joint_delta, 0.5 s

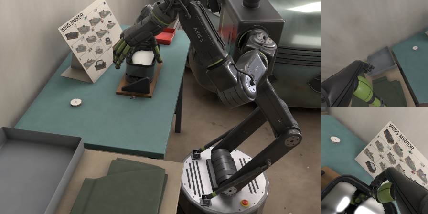R joints 68 54 -72 116 -137 86 -106, 499 -236 947, -1 -1 -100, 97 -26 -1, 0, tips 15 39 124, 24 51 125, 6 51 125, -9 40 58, -21 40 53. L joints 103 62 -50 92 79 -108 24, 459 382 1273, 0 0 -100, -100 0 0, 96, tips 15 12 123, 21 -106 124, 4 -106 125, -13 -107 122, -28 -104 102. Torso joints 433. Base. Camera 467 1227 1791, -7 -77 -63, -100 8 1

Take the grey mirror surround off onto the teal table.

R550496528504556548478501t508545470i493476486m498478486r499502498l500501499 B500500500
